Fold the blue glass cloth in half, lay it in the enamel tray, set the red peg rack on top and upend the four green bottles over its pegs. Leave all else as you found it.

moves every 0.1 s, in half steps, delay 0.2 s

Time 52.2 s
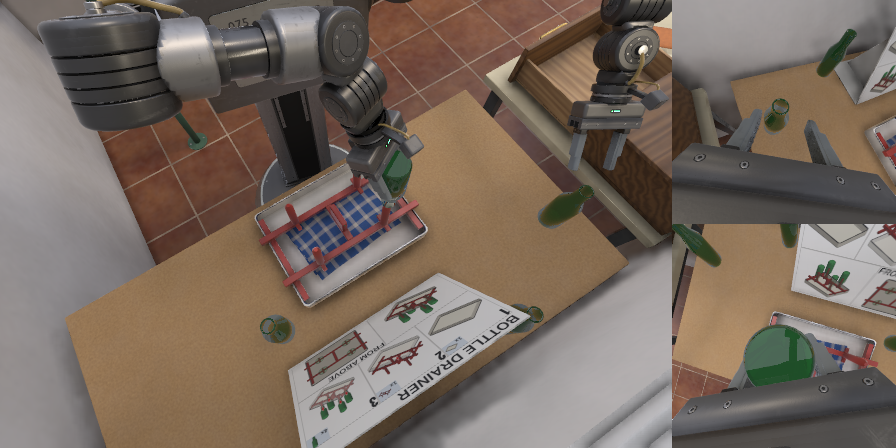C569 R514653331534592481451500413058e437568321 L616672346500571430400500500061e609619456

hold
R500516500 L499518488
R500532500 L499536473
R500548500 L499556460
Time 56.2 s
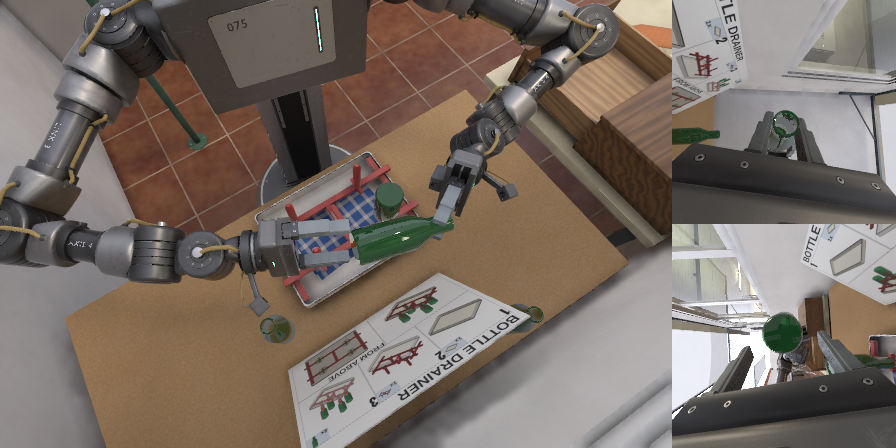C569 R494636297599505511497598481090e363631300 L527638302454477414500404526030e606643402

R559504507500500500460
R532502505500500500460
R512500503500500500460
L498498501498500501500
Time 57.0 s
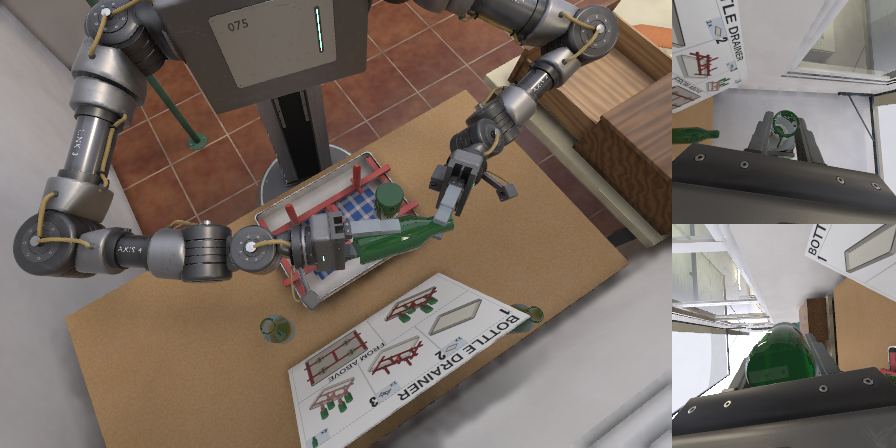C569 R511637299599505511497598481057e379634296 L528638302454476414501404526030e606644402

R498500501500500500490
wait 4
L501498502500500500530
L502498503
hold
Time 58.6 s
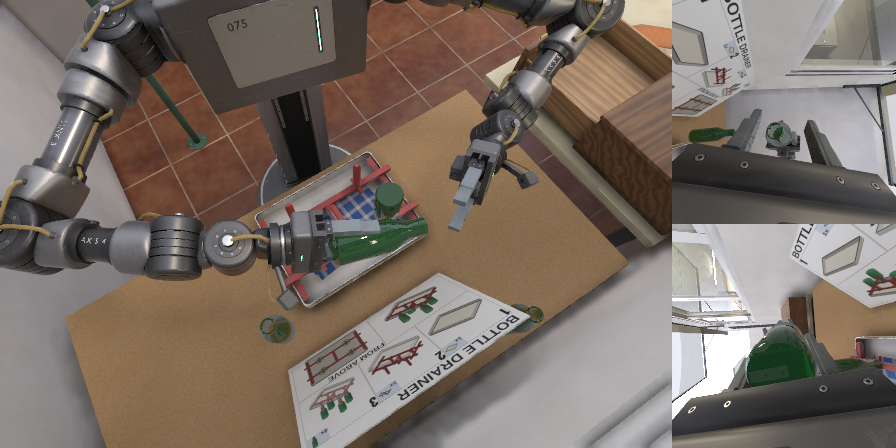C569 R503638299597521512483595474057e372624296 L537642309451479415492404528060e610640415

R460522513478492553500 L563544464492508443500
R459520512478492553500 L561542465492506443500
R460520513476492551500 L561542465493506442500
R460522513476492551500 L561542465494506444500e500472474
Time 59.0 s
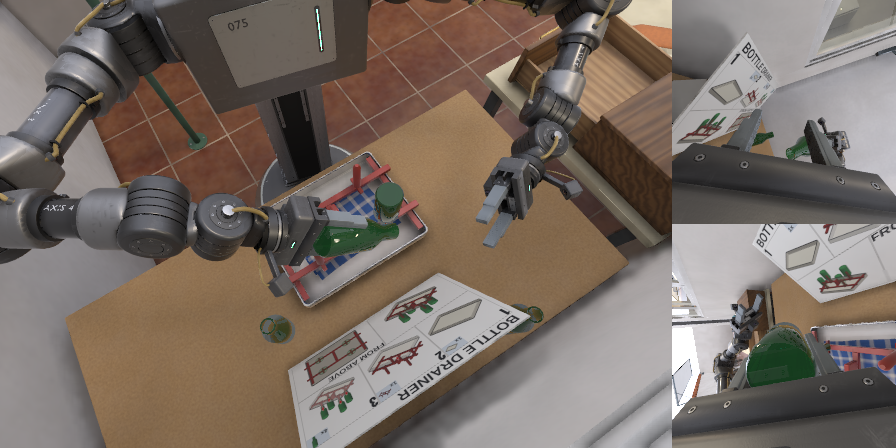C569 R494643302580559511451576457057e375604297 L552652304441497419456417535060e611634418

R459522512476494551500 L560542463493508445500e500470470
R457522510476494551500 L559542462492508443500
R457522510476492551500e574418531 L559542462493508445500
R459522512478492553500 L558542460493506445500
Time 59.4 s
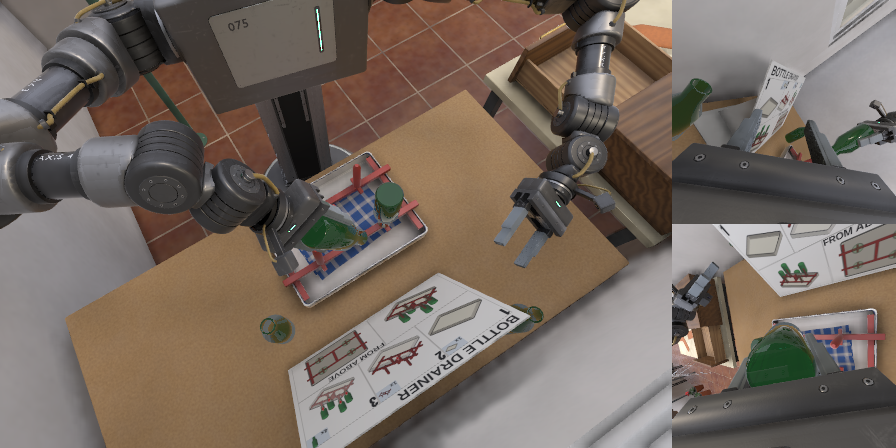C569 R486648304555584502431546444057e384586300 L565660296439516422431442542060e611629413

R459522512478492550500 L556542462493506445500
R465518510482494542500 L555542463493506445500
R472514506486496531500 L552538462492506448500
R482508503493498518500 L541530468494504456500
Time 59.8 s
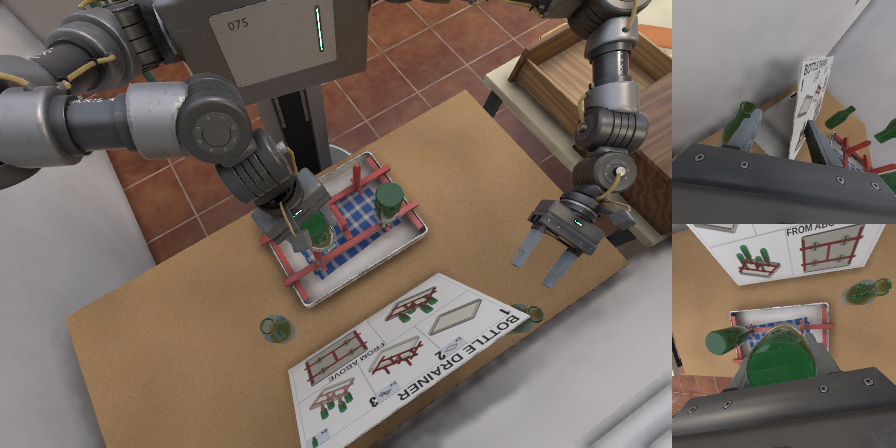C569 R477652306523597490424512436057e400571307 L576669289445533424417474549060e610625405

R493502501498498507500 L530522477497504467500
L516512488498502481500
R501498502
hold
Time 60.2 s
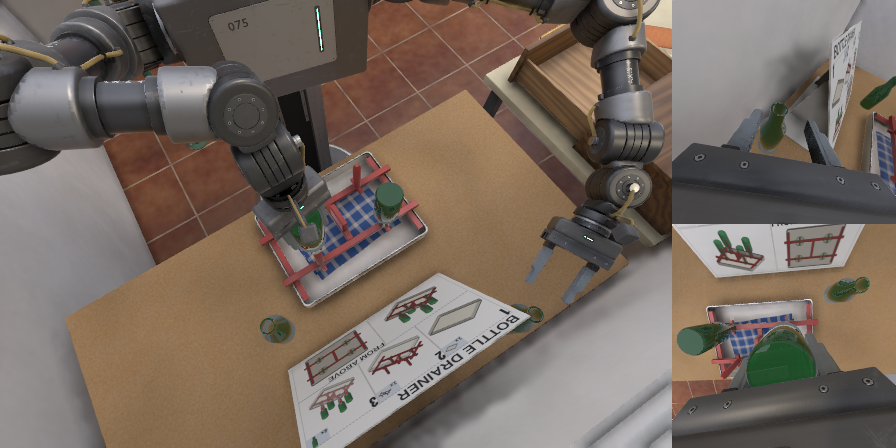C569 R475654307513598486425500434057e407568310 L584674283453545424415499552060e608622398

hold
hold
hold
hold
L498498501
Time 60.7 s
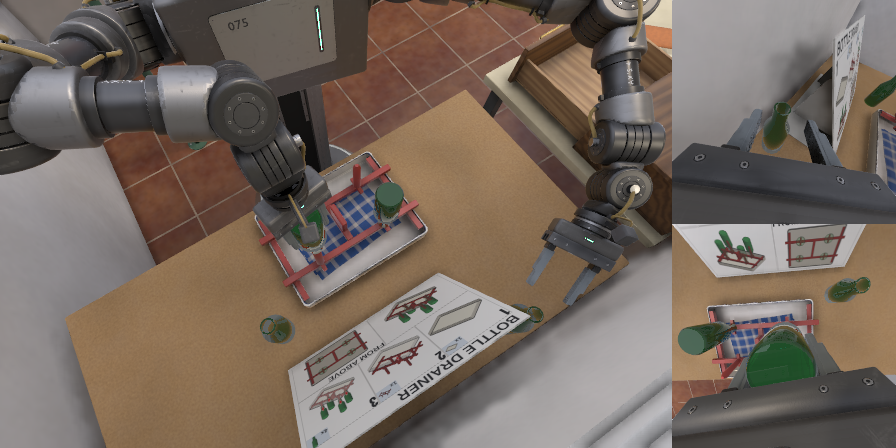C569 R475654307513598486425500434057e407568310 L584675283454545424415500552060e608622397

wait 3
R498516501 L490514487
R497532500 L482528473
R497548500 L474544460
R498556497 L472548454
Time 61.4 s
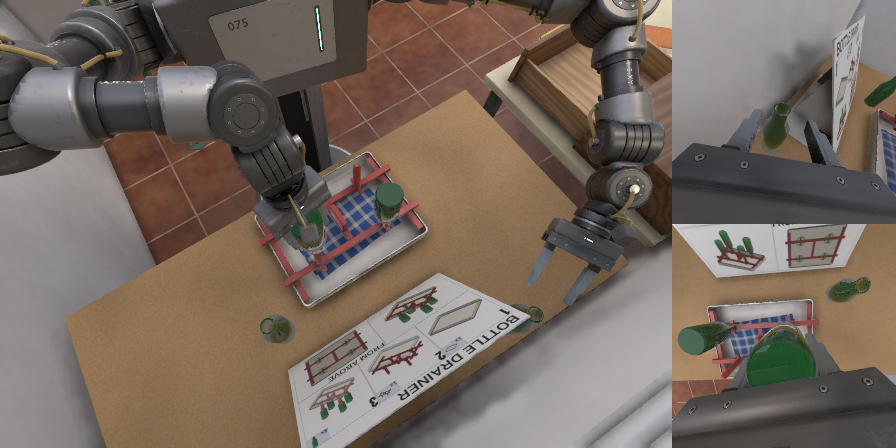C569 R475654307513598486425500434057e407568309 L584675282454545424415500552060e608622396

R497572500498500501500e519540482 L474540457
R498582501e522548480 L480526468500498500460
R500578503e520550480 L489512483500498500460
R500568503e517546482 L494504492500500500460
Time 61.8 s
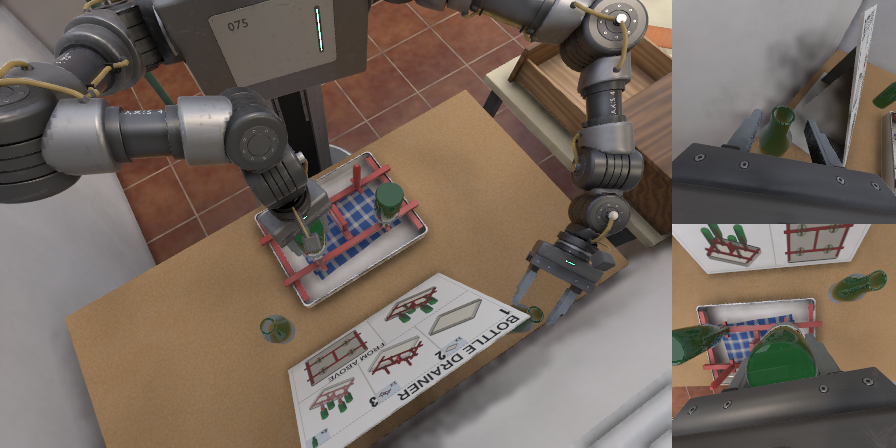C569 R474666307513598486425500434057e410576306 L579684274453545424415500552060e603628387

R498552501 L498502497
R500536500500500500521 L498502497500500500460
R500520500 L499502498500500500468
R500508500
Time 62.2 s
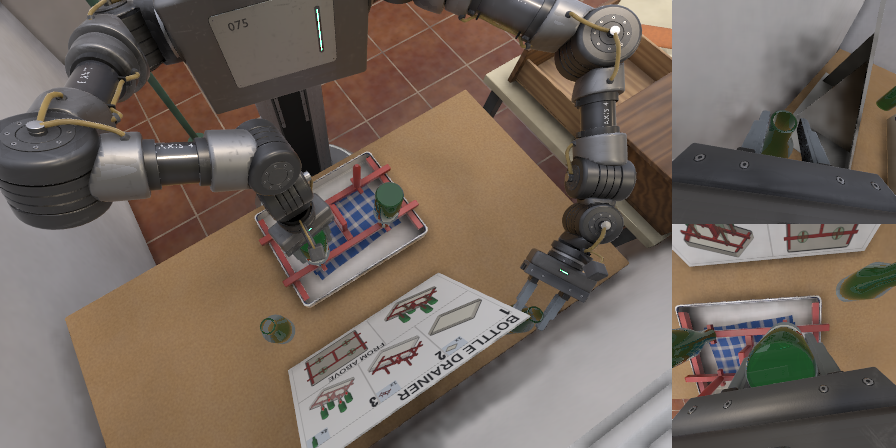C569 R474680307512598485425500434057e413585302 L577686271454545424415500552032e602629384

R498500501 L497500500
R498494501 L497496500501500502500
R497472502 L498478501507496509500
R496446505 L499458506515494519500
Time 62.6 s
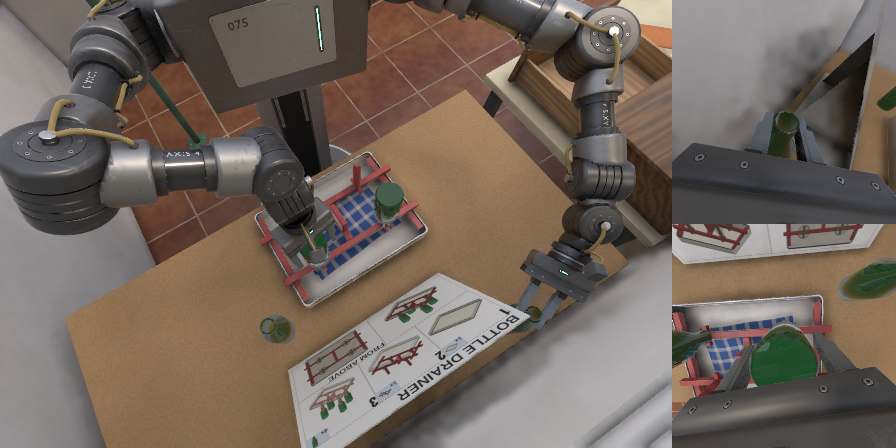C569 R474683307512598485425500434078e414587302 L577686271454545424414500552030e601629384

R500410513501502494500 L500436526522490531500
R507390522501504489512 L501430550529486541500
R530390535505508474500e454442523 L501436573533484545500
R557406547507514459500 L499444587534484547500
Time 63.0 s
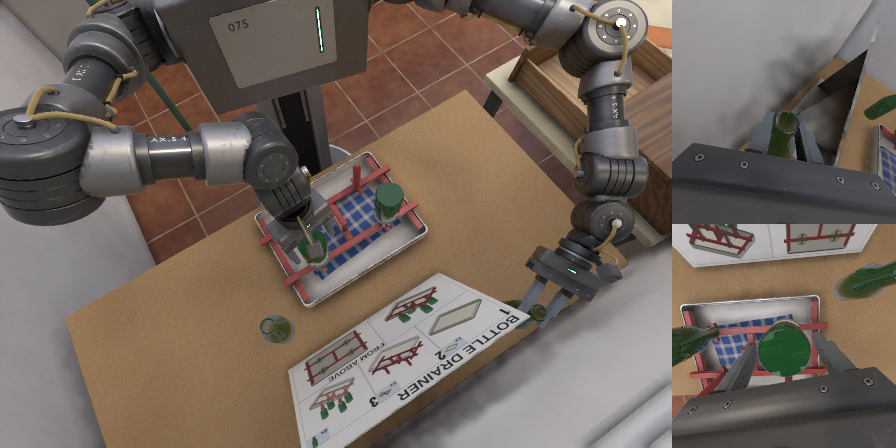C569 R474673308513598486424501435078e411580304 L577679272451546426414485548030e603626385

R576430552509518450500 L493454589534486547500
R582446553510518444500 L489456584534486550500
R582454550510518444500 L483456576534486550500e520490568
R582454550509520443500 L479456574535484549500e519488567
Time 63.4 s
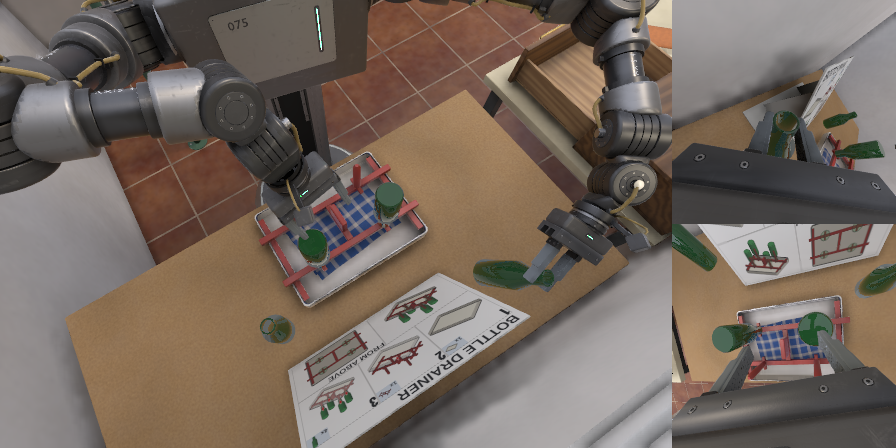C569 R484654316536593487422522442090e403572307 L576668288444546431420449531030e609621400

R580454552509520443500 L474452571535484549500
R580452554510518441500 L474452571535484549500
R579452553509518443500e553520500 L472454565535486549500
R579452550509520443500 L469454562535486549500
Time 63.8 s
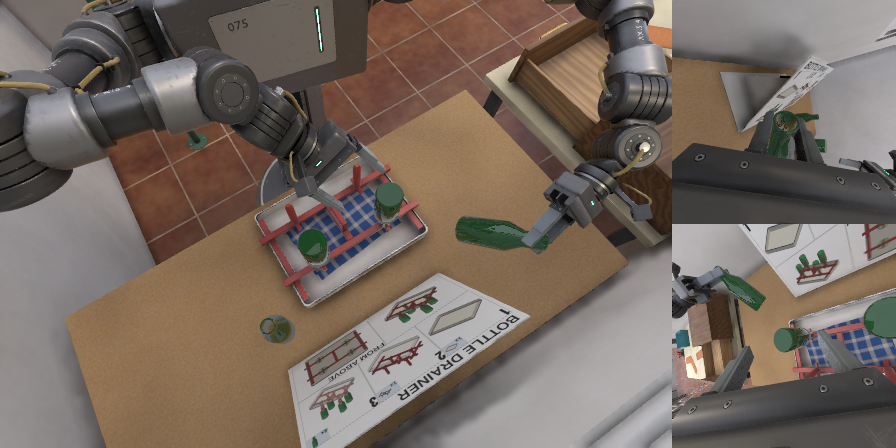C569 R498646325563576486428550453090e405577304 L573661301437543435437423510030e612620413

R576450550507520444500 L467454561535486549500
R571452546507518447500 L468454560535484549500
R556458540507514457500 L467452559535484549500
R542472525504510469500 L467454556534486547500
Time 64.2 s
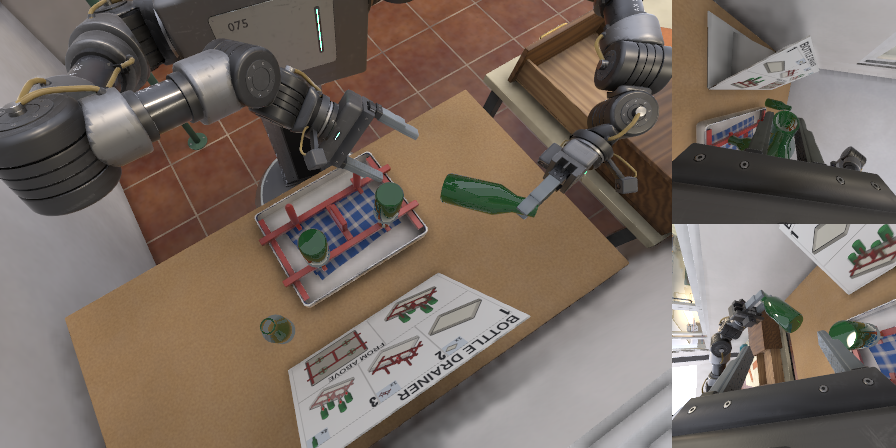C569 R516636336587545478451580467090e418580306 L567650315430535437470407481030e613620425

R542490505502506483500 L472462545528488539500
R550506489499502493500e521558484 L477472533520492530500
R567518479e514576476 L487484515511496517500
R578520473 L495494504
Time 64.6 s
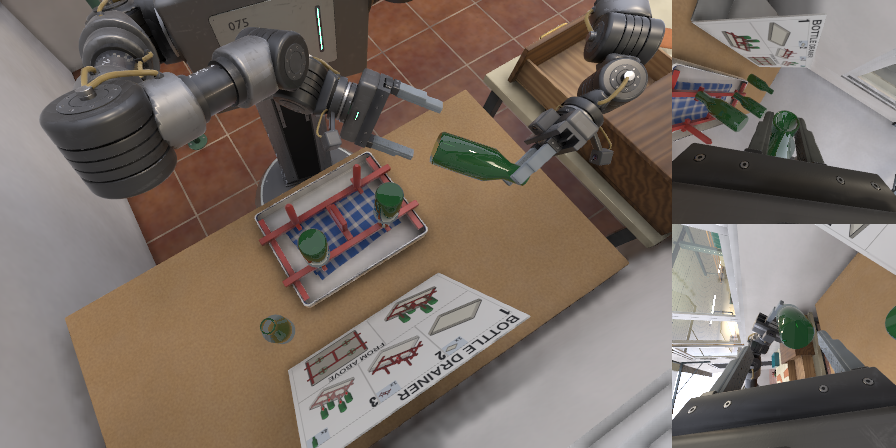C569 R526630342593525473468591472090e431582309 L561642326427527437502409459030e613620436

R573520476
R556514484500500500460 L501500502501500502500
R531508494500500500460
R510502500500498500460
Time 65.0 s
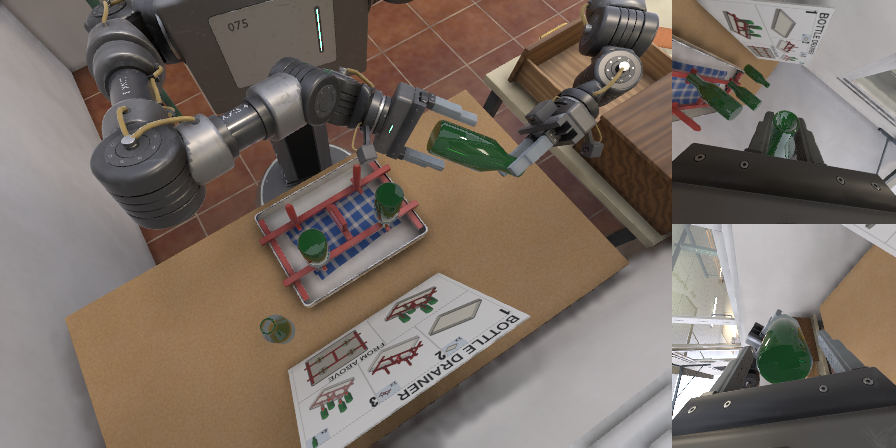C569 R540633337593524472468591473090e435596306 L559640328427525437509411455030e613620439

R500500500500498500460
R498498497499500498460
R499500498500500500490
R500500500500500500490
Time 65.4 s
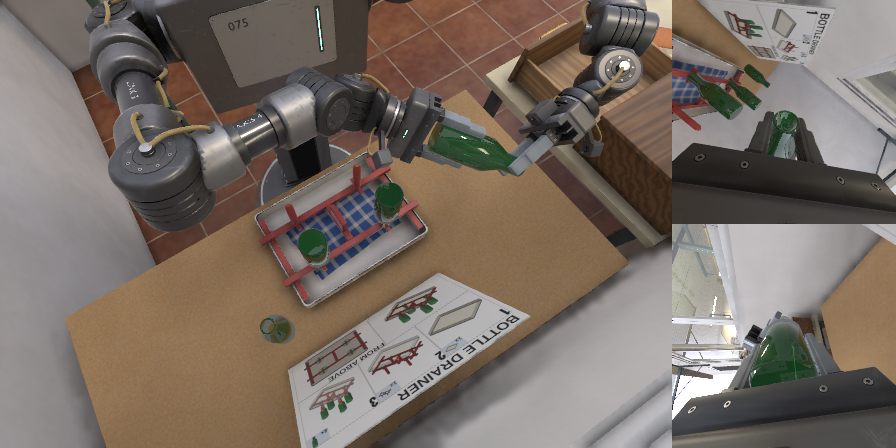C569 R544634336593524473468591473057e437599306 L559640328427525437509412454030e613620439

R498498501500500500490
hold
hold
hold
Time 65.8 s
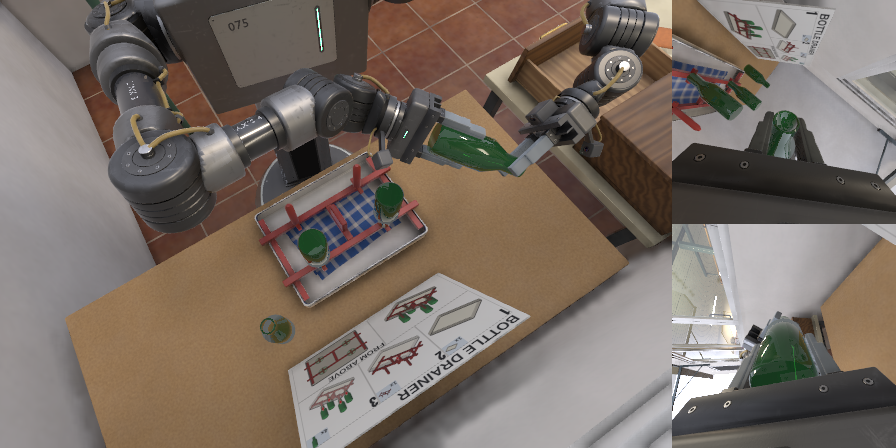C569 R544634336593524473468591473057e436599306 L559640328427525437509412454030e613620439

R500500500
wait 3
L500498500500500500531
L501498502
L502498503
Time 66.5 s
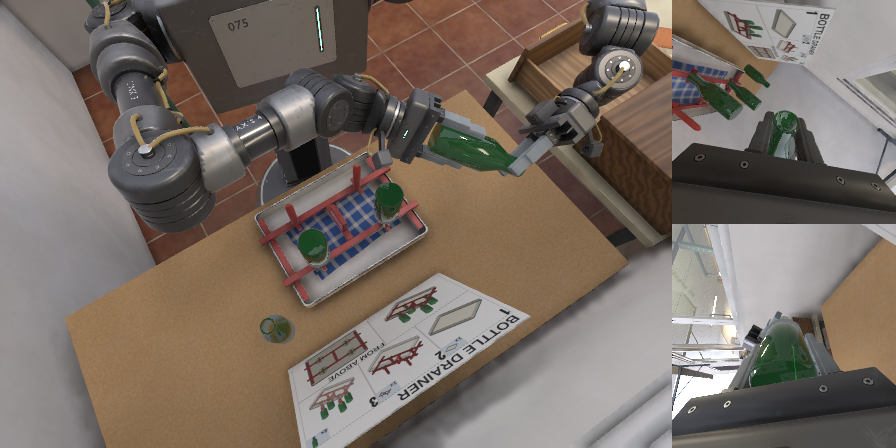C569 R544634336593524473468591473057e436599306 L559640328427525437509412454030e613620439

R496498501 L505498506
R474494505500500503500 L522494516
R447492510502500509500e482456503 L537492522497502500500
R416496509506498524500e470414513 L519498511484512492500
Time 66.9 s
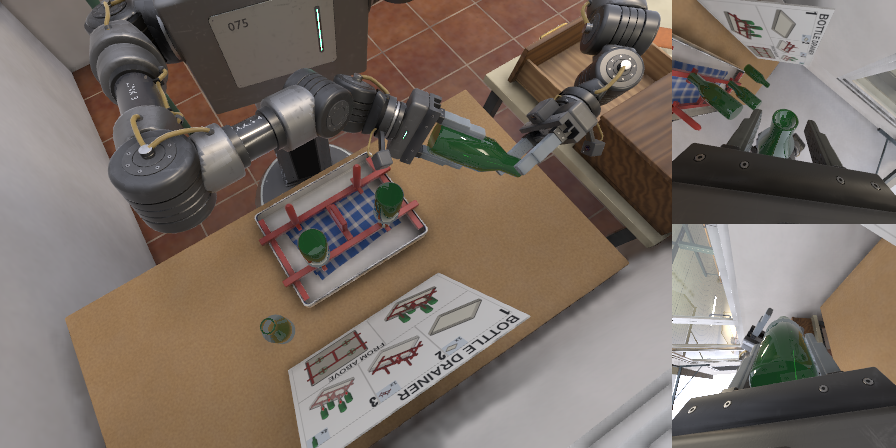C569 R544635336593524473468591473057e436599306 L560640329427525437509412454061e612620440

R394504501511498540500e450386521 L481506489471522485500
R376510490514500555500e432382523 L442516464458528479500
R369516485517500561500e422400520 L417522448454530477500
R369520488517500561500 L407524443454530477500
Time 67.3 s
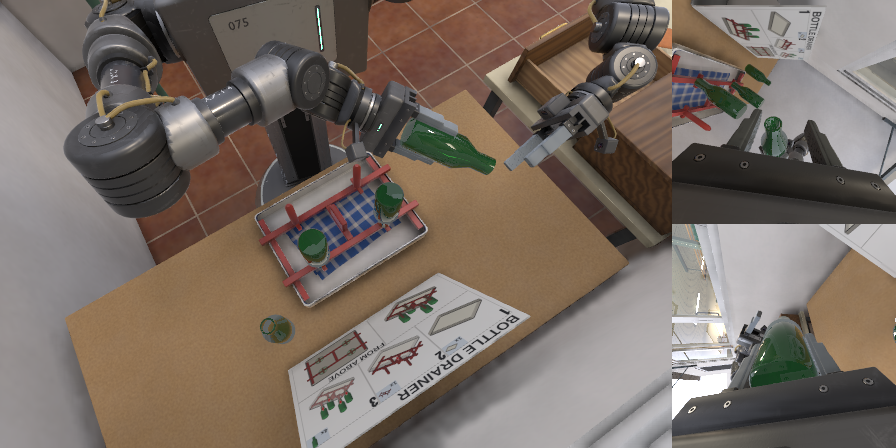C569 R530634338589538475456586475057e430585307 L563639331423522440502407463061e612620440

R369524490515498562500 L406524444456530476500
R369528490515498562500 L406524444454530477500e490510386
R368532493517498561500 L406526444454530477500
R365538493517498561500 L405528442454532477500
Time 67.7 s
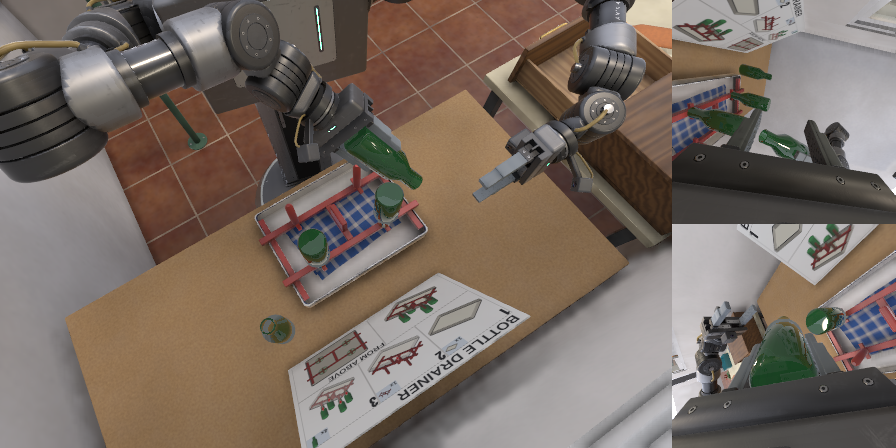C569 R505638336566573482425564483057e415569310 L546644320415518451482402495061e613623421

R364542491517498561500e464484505 L403530444456530476500
R371544491515498559500 L403532444456530476500
R381544493514498555500 L402532442454530477500
R406536497510500543500 L402532442454530477500
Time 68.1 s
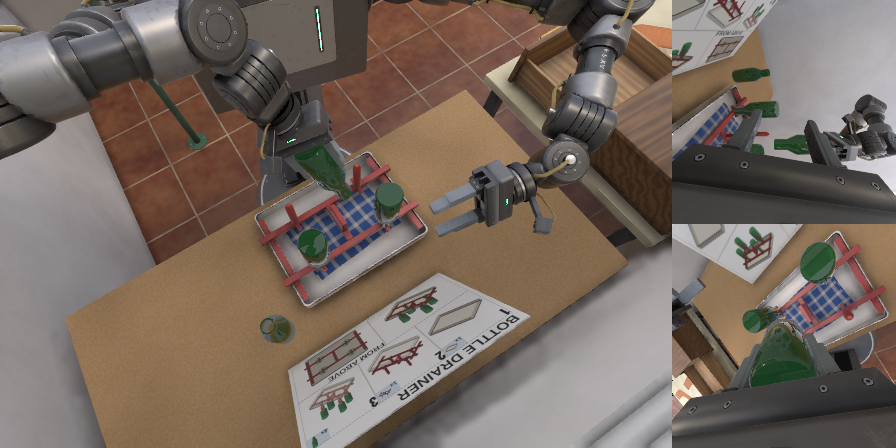C569 R479646334532594491406531487057e404566311 L527650308409519464470410530061e608625398

R435526497508500529500 L401534440454530477500
R463514498503500518500 L398534440453530476500
L396536441453530476500e411478389
L396538441453530476500
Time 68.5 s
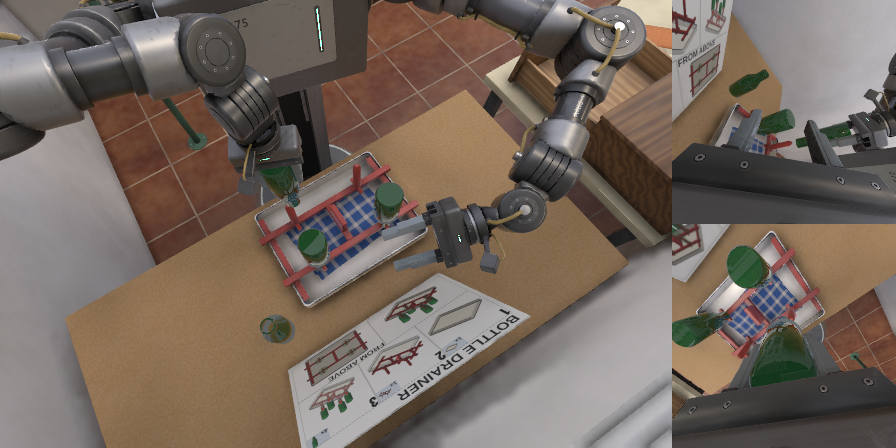C569 R460653333503600499401503488057e402566310 L507656297406525478467429562061e596625375

L397538438453530476500
L395540437454530477500
L398538437456530476500
L401538440457528477500
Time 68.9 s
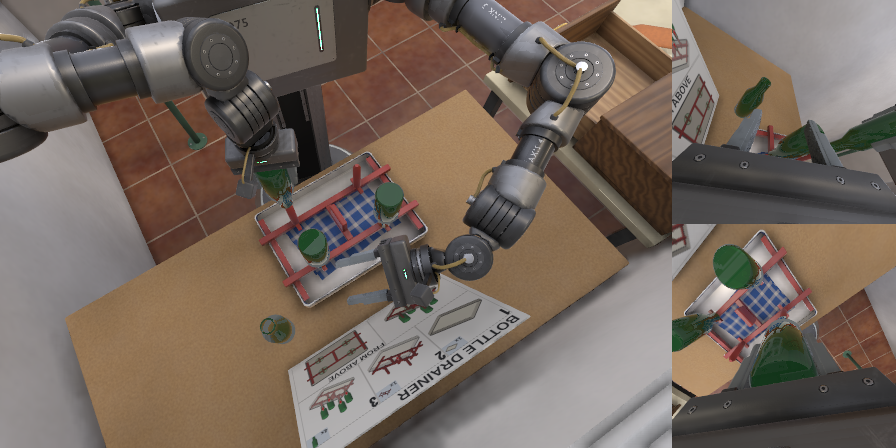C569 R458654333500600499401500488057e403566310 L487664285407535489474459587061e577621354

L409534444458526479500
L431528457469520483500
L454518470479512489500
L478508484488506494500
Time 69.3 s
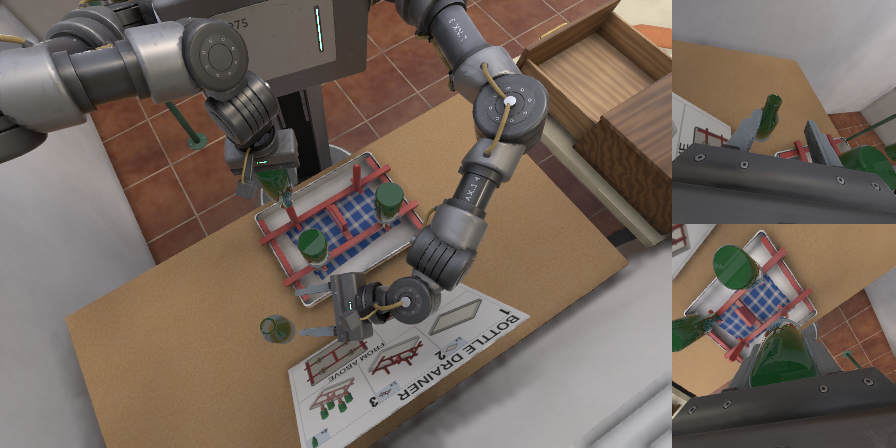C569 R458654333500600499401500488057e403566310 L467671273411546495489490599061e551619339

hold
hold
hold
hold
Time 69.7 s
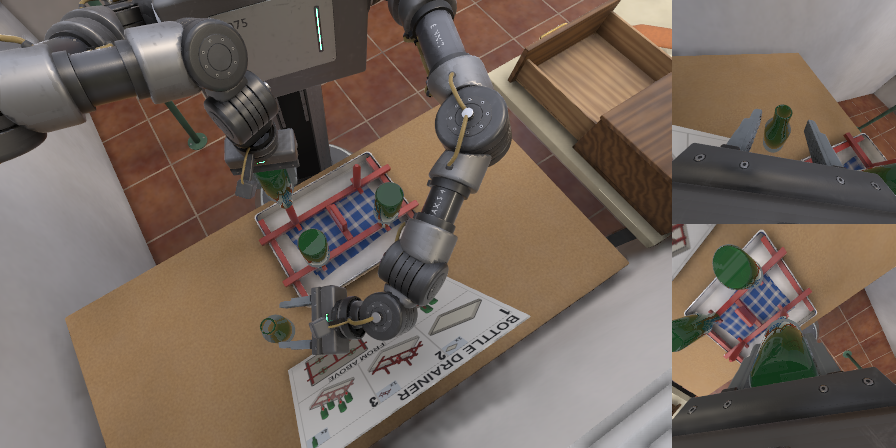C569 R458654333500600499401500488057e403566310 L461674268414550496496500600061e541620336

hold
hold
L503502500
hold
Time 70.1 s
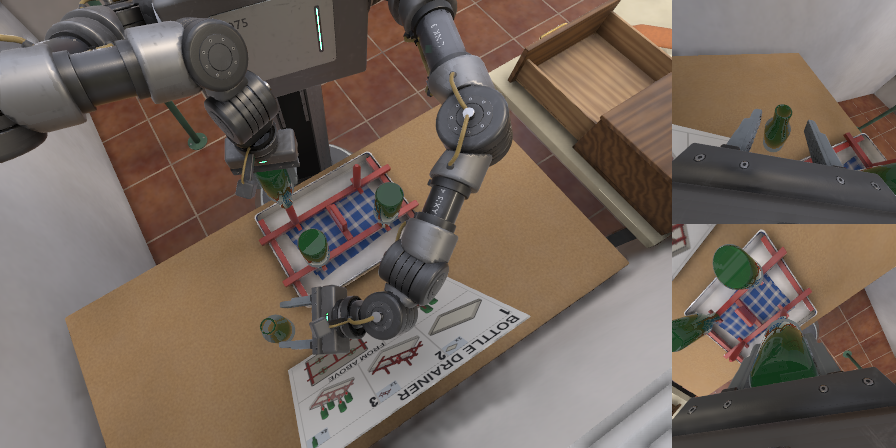C569 R458654333500600499401500488057e403566310 L461674269414550496496500600061e541619336

hold
hold
R500516500 L486514501
R500532500 L471530502
R500548500 L456546501
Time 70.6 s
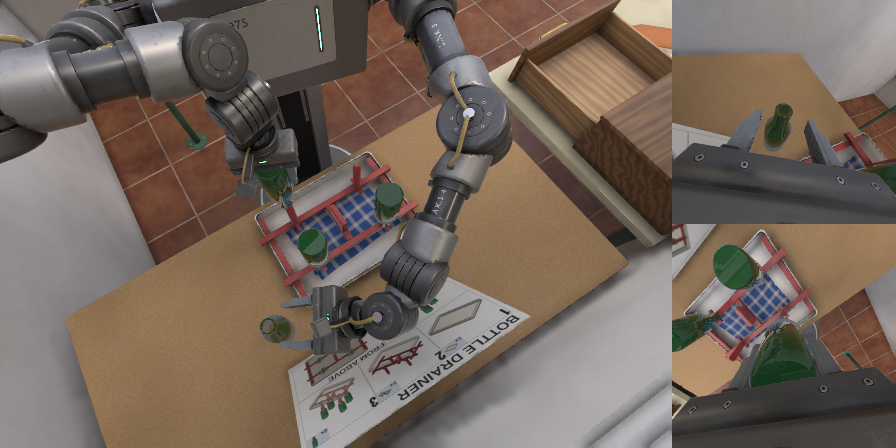C569 R458654333500600499401500488057e403566310 L461674268414550496495500600061e541620336

R499554498e518534484 L453550498
R499570498e524546479 L453542501
R498582501e528558474 L464528500500498500460
R500580503e529562475 L479512499500498500460
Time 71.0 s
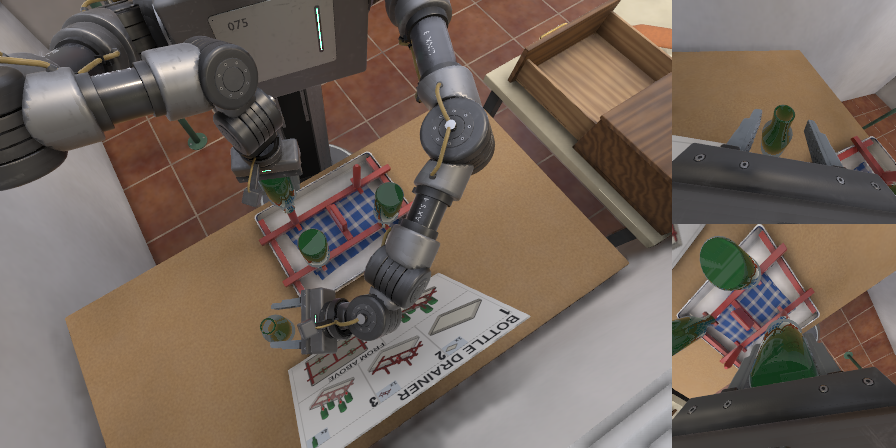C569 R458662333500600499401500488057e406572307 L454682269414550496496500600061e535625335

R501570502501498502500e525554480 L490508500500500500460
R501552502 L497502500500500500460
R501538502500500500521 L496502501500500500460
R500520500 L496500501500500500470
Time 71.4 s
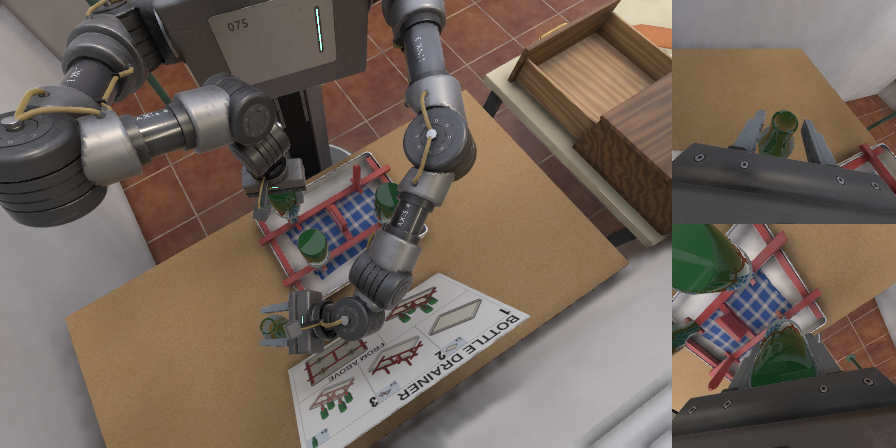C569 R458678333500600500401500487057e411584302 L449686268414550496495500600044e530629334

R500508500
hold
R498494501 L498494501
R498472501 L498474501495502504500
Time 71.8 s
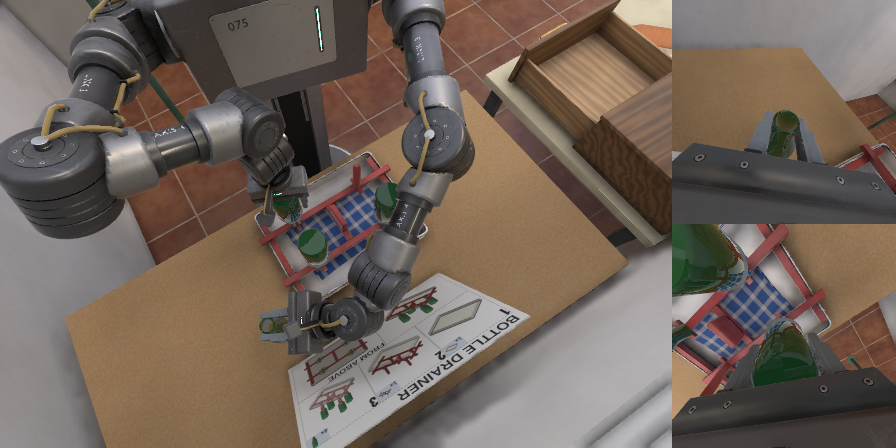C569 R458683333500600500401500487072e413588301 L448686268414551496495500600030e529629334

R500444500 L500448500486504508500
R505410496501498494500 L505414504473508514500
R508390491503496485512 L513394510463510518500
R518396478507492469500e392456511 L530388525457512523500
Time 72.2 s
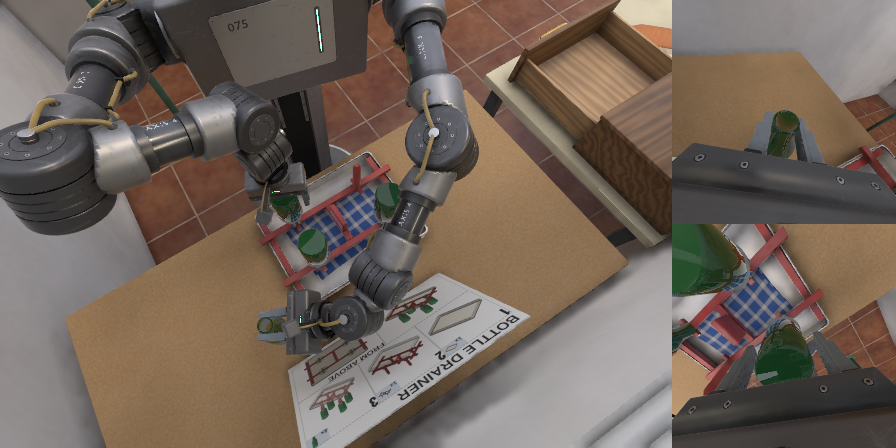C569 R458678332500600500401500488078e412584302 L448682268413548495496504600030e531627334

R529416465511490456500e372496498 L546402540454514526500
R535442457514488446500e369538488 L566424555452516527500
R537458453513486442500 L579440566451518528500
R537466453512486440500 L588452574449518529500
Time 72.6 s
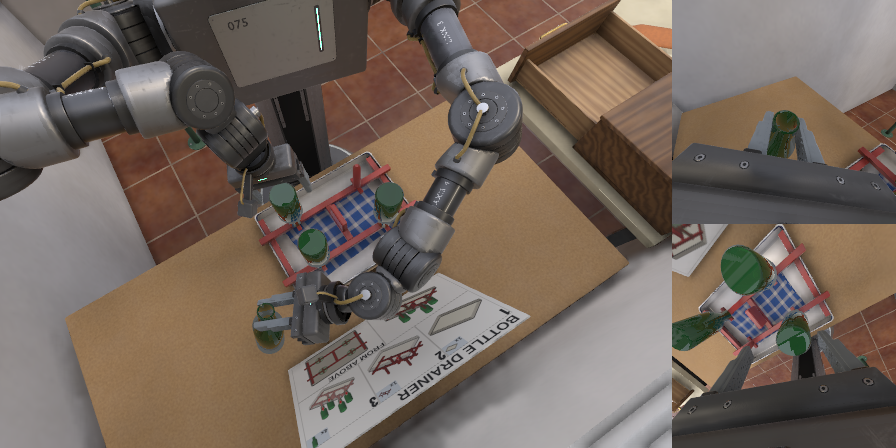C569 R462659329518598504403519483090e393576304 L453661273406534490501531595030e548619338

R537466456513486442500 L588458578448518528500
R534466456512488443500 L590460580450516526500
R534464456512488443500 L592458580450516526500
R533464454513488442500 L594458582448516528500e571516559
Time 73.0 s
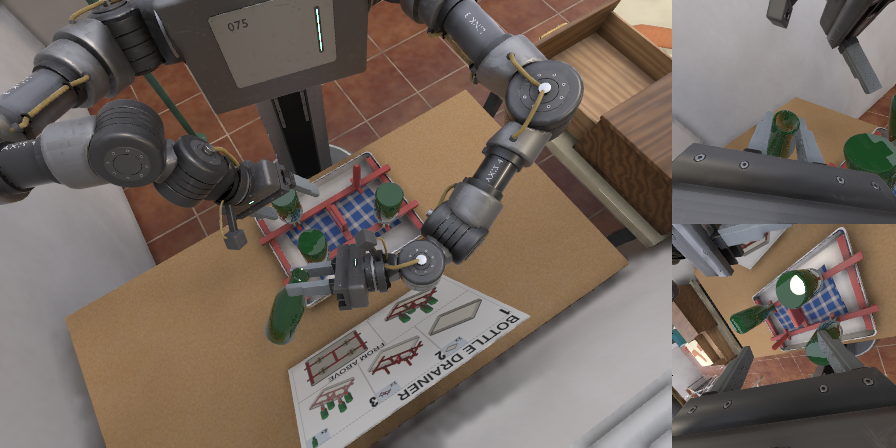C569 R469651320554583517420556478090e369591302 L469651286401512493502562578030e569620348

R531460456515486441500 L594458582448518528500
R528460455512486440500 L591460581451518528500
R527462456512486440500 L590462580451518528500
R527460456513488442500e502580496 L587464577451516525500
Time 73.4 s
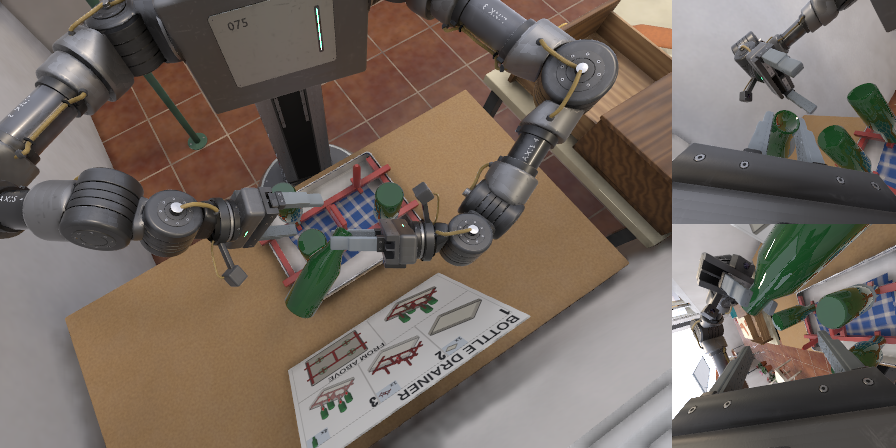C569 R475643310579554529450584478090e357608302 L487642302400493502495585552030e584622360

R527462459513488445500e515576496 L582468570454514523500
R521466466512488453500e524564494 L564476557465512520500
R520476477507490464500 L543486540475508514500
R530486497504496479500 L522492521488504507500
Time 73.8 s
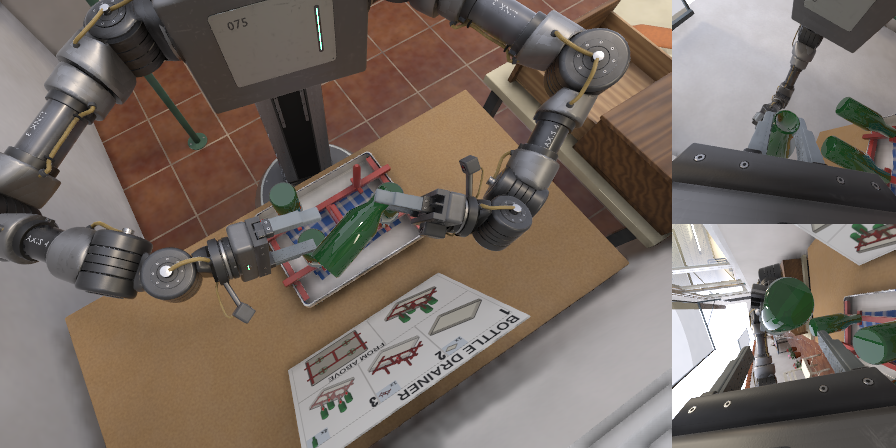C569 R480635301590518539488598483090e357624302 L504634317404480517484596523030e593627370

R548496516
R567498534502500499500 L500500503498502501500
R579498540
R574500536
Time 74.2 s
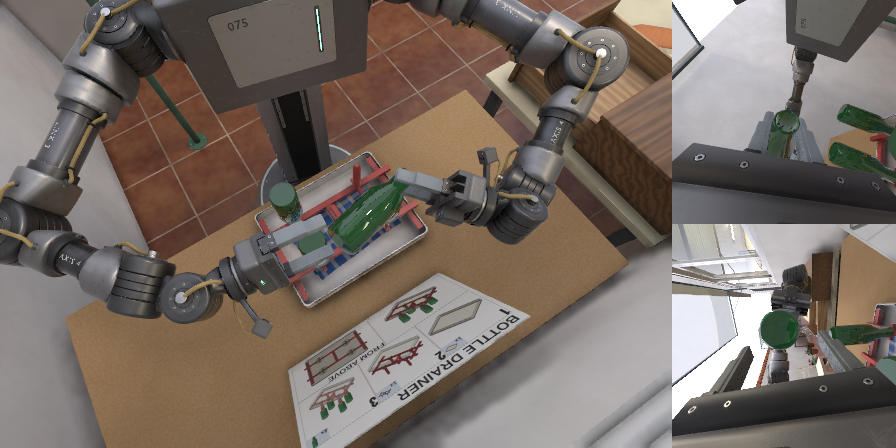C569 R486632299590501543506599486090e363631300 L510632323406476523479597513030e595630374

R558502529500500500460
R531502517500500500460
R509500508500500500460
R498498501500500500460
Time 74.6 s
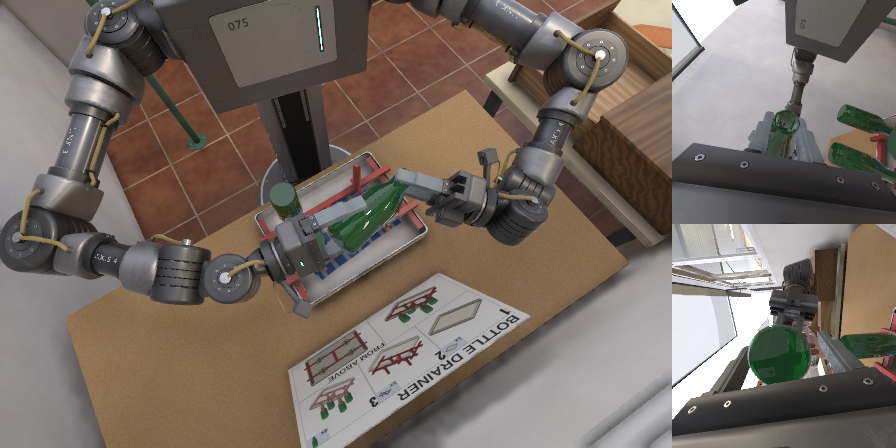C569 R500632306590501543506599486090e374633297 L511632323406476523478597513030e595631373

R497498500500500500460
R500500500500500500460
R500502500500500500490
R500502500500500500490
